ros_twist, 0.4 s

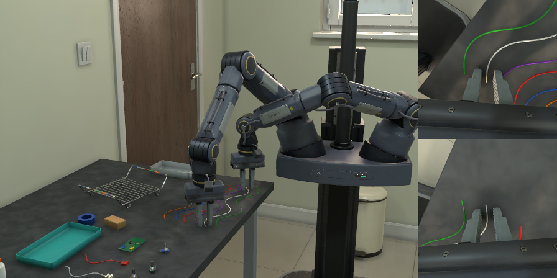R 538 -402 12, 0 0 -100, 45 -89 0, 18. L 220 -324 12, 0 0 -100, 44 -90 0, 18. Camera 1938 -66 677, -94 -21 -27, -22 98 -1

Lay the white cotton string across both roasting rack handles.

right_twist: {linear: {x: 0.001, y: -0.001, z: 0.007}, angular: {x: 0.00, y: 0.00, z: 0.00}}
right_gripper: {position: 0.000}
left_twist: {linear: {x: 0.000, y: 0.000, z: 0.007}, angular: {x: 0.00, y: 0.00, z: 0.00}}
left_gripper: {position: 0.000}
